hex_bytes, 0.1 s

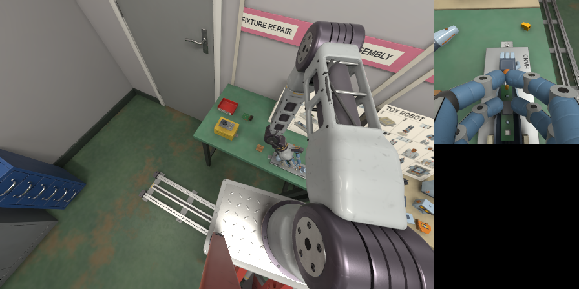R 432 765 259, 66 67 -33, -45 0 -89, 0, tips 18 -9 145, 18 6 144, -18 12 146, -18 -12 146. Base. Camera 1573, 0 90 44, 100 0 0

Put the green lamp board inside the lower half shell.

800800800800800800E128007D680080083580D80083480D8007CC80D800800800
